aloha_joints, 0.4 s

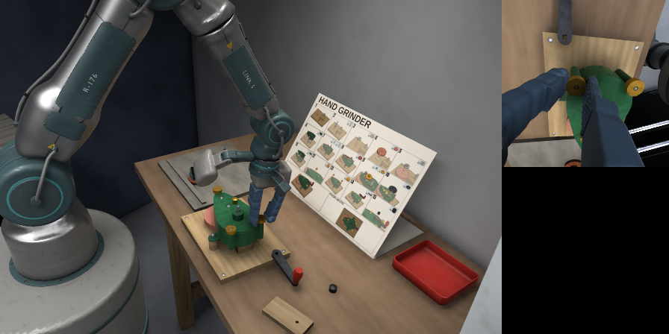R joints 27 32 120 1 36 -85, 417 -195 112, -11 7 -99, -82 56 13, 23. Torso joints 257. Base. Camera -213 -674 759, 66 52 -54, 62 -78 1
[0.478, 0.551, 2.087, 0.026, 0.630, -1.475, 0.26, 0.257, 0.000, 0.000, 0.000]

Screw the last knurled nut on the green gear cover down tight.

[0.520, 0.535, 2.124, 0.238, 0.553, -0.709, 0.11, 0.257, 0.000, 0.000, 0.000]
